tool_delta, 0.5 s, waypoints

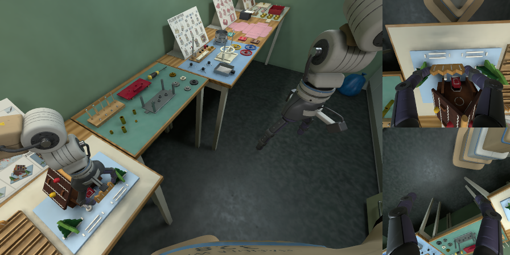R 246 364 277, 0 100 0, -93 0 -37, 123, tips 0 -70 146, 0 70 147. L -297 569 211, 0 100 -1, -51 -1 -86, 67, tips 0 44 146, 0 -39 146. Base. Camera 675, 0 76 65, 100 0 0

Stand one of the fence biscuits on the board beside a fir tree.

R500500500500500500499t500500500 L509470549501499501485t500489499i500516498 B500500500
